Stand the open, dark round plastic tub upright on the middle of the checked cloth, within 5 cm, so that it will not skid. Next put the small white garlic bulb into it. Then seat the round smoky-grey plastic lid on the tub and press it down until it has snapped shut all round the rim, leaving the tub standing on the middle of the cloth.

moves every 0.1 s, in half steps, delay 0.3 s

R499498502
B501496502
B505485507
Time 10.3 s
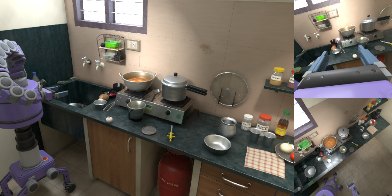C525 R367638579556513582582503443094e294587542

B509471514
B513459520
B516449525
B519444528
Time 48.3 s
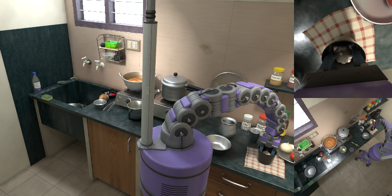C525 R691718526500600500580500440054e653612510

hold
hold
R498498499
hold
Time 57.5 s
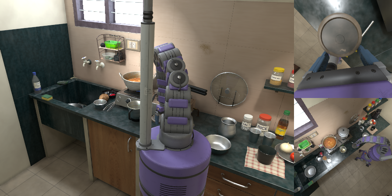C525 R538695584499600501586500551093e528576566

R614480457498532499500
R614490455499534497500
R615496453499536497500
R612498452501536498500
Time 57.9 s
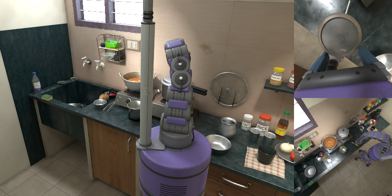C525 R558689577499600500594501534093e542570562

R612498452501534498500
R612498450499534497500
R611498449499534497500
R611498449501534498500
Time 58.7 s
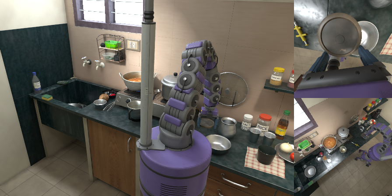C525 R608688555499600500598501480093e588570548

R607512452499526497500
R606516454501526498500
R605520453501524498500
R604520455502522496500
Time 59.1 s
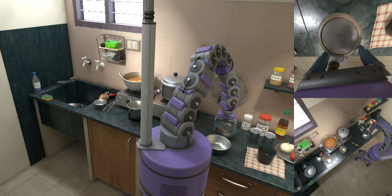C525 R632690546499600500592501461093e605574540

R602524454501522498500
R598522457503522499500
R590520462503520497500
R564514471503514497500
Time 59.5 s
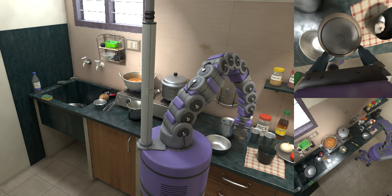C525 R655695536499600499584500445093e623583530

R543508481502510496500
R519502491
hold
hold
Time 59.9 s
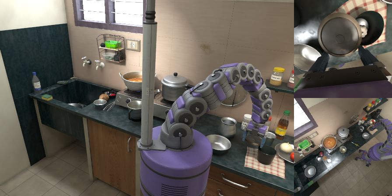C525 R670699530499600500577500436093e634589519

hold
hold
hold
hold
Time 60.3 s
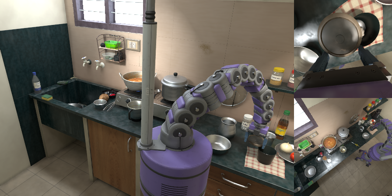C525 R671699529500600500577500436093e635589519

R496496498
hold
hold
hold
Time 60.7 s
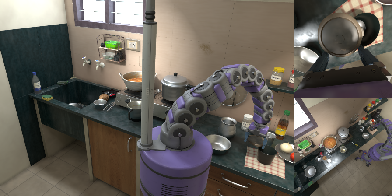C525 R671699529500600500577500436093e635589519

R513502484
R531506468
R547510455
R553510453
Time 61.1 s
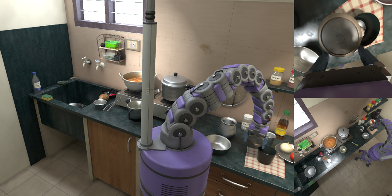C525 R672699528500600500577500436093e636590518

R543512460
R528512470
R515510485
R503514493
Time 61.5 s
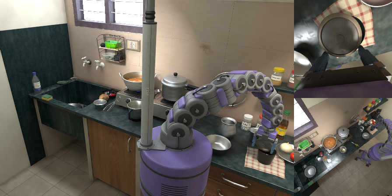C525 R682703519499600500577500436093e644595508

R496512498
R496510500500500500510
hold
hold
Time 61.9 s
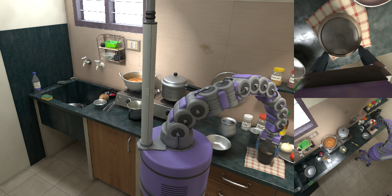C525 R684706517500600500577500436093e646598506

R499498497
hold
hold
R496496498
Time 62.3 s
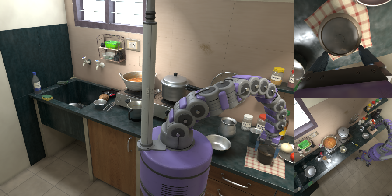C525 R684707517500600500577500436094e646599506

hold
hold
R497480497
R498464499500500500485
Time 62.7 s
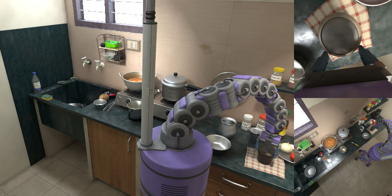C525 R684707517500600500577500436094e646599506

R507468509
R519484523500500500471
R526494531
R524500532502500501475
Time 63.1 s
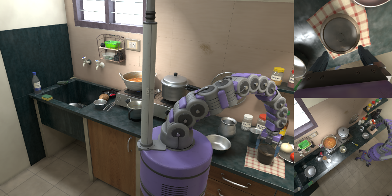C525 R685702518500600500577500436084e646595506

R521502526
R515506517e512528497
R507504509e507522494
hold
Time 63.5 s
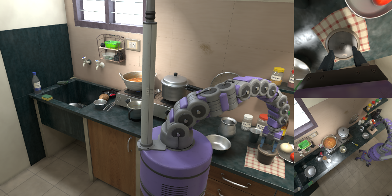C525 R690703524499600500577500436050e649600508

hold
hold
hold
R496500498
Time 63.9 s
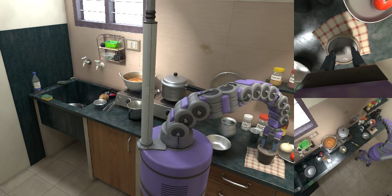C525 R691704526500600500577500436050e650602507

R496504498
R498504499
R498504499
R496504498
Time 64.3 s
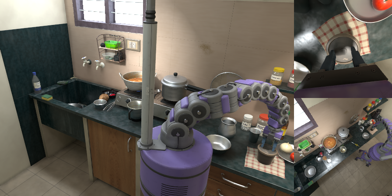C525 R691704526500600500577500436050e650602507

R496506498
R496508498
R496508498
R496510498
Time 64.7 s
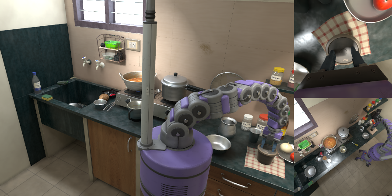C525 R691705526500600500577500436050e650603507

hold
hold
hold
hold
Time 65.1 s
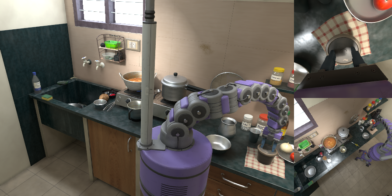C525 R691705526500600500577500436050e650604507

hold
hold
hold
R499488497
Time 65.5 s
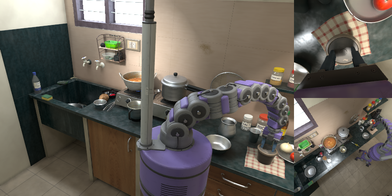C525 R691705526500600500577500436050e650604507

R499464497500500500506
R493434497505500493500
R481418494511502489518
R470420494516502487500e453418498
